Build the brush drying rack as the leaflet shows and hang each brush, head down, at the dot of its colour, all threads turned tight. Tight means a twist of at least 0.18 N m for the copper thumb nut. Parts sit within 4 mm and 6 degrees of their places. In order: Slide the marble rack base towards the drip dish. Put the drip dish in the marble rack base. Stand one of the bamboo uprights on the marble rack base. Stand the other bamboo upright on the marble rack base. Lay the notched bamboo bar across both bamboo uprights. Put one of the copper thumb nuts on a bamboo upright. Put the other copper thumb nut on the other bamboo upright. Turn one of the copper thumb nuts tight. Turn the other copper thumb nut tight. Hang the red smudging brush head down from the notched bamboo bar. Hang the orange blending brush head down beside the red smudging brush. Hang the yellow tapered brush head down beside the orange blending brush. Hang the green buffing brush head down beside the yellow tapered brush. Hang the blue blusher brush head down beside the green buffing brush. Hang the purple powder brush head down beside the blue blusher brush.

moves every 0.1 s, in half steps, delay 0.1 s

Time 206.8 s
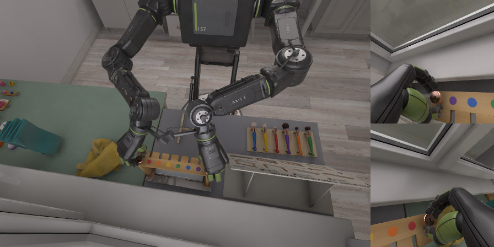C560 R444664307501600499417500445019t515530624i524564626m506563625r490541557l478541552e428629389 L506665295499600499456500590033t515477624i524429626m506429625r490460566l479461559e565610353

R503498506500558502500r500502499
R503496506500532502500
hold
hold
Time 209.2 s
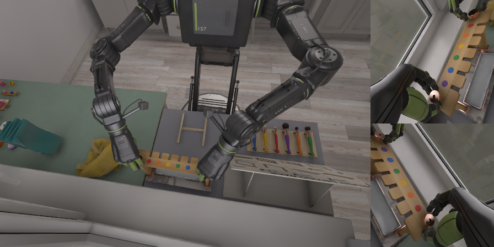C560 R444664308500600500543500410033t515523624i524571626m506570625r490540566l479539560e413629401 L505665295500600500582500557019t516470624i524436625m506437625r490459557l478459552e587614353

R500498502500426500500 L500498502498578500500
R502498502498428500500 L502498502498578500500t498489497i499506499m500505498r500498499
R503498504498452500500 L502498502500572500500t499487496i499506498
L501498504500560500500t499488497
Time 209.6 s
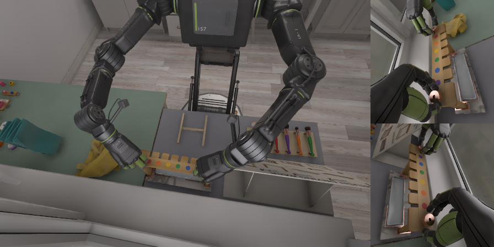C560 R444664308501600500578499438033t515523624i524571626m506570625r490540566l479539560e418628396 L506665294500600499599501510020t515471624i524436626m506436625r490458556l478459551e579618353

L501498506498538500500t500487496
L501498506498516500500
Lt499491497i500504499m500504498
Lt499492498
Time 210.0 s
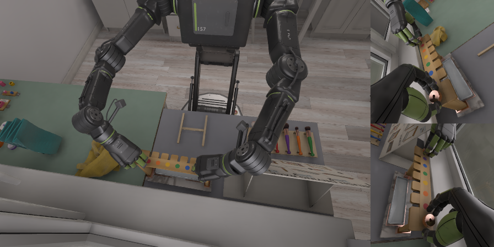C560 R443664308501600500580499440033t515523624i524571626m506570625r490540566l479539560e419627394 L505665295499600499599501487019t515470624i524436625m506436625r490457556l478459551e566617353

hold
Lm500504499
hold
L505498505
hold
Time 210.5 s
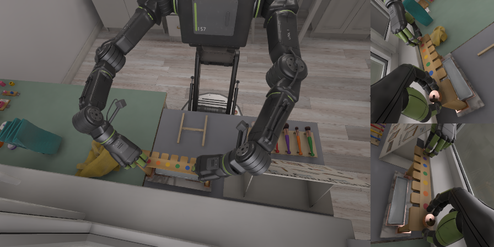C560 R443664308501600500580499440033t515523624i524571626m506570625r490540566l479539560e419627394 L505665295499600499599501487020t515471624i524436625m506436625r490457556l478459551e566617353

hold
hold
R504496499t500506500i500493500m500495500 L501496506t499495499i499502500m500503499
R504496499500500502500 L503494506500498500500t500499500i500501500m500501500
Ri500493499m500495500 L503494504500484500500t500502500i500498500m500498500
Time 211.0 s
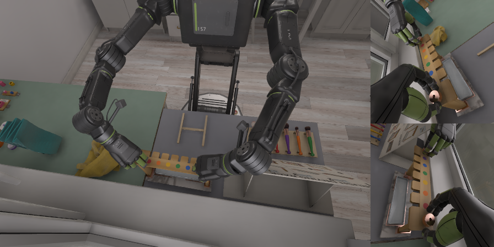C560 R444664308501600500580499440027t515525625i524567626m506568625r490540566l479539560e420627394 L505665295499600499599501487021t515471624i524435626m506436625r490457556l478459551e568617353

R504496501500502502500t500505500i499497499m501495500 L505496503500468500500t500503500i500496500m500496500
R505496503500514500500t500501500m501498500 L505496505500454500500t500504500i500495500m500495500e562500499
R505496503498530500500t501506498i499496499m500499499l500501499 L503498506500440500500
R503498504498550500500t502511497i499493499m499497498r500500497l501500498 L501498506500432502500m500497500r500501502l500501502
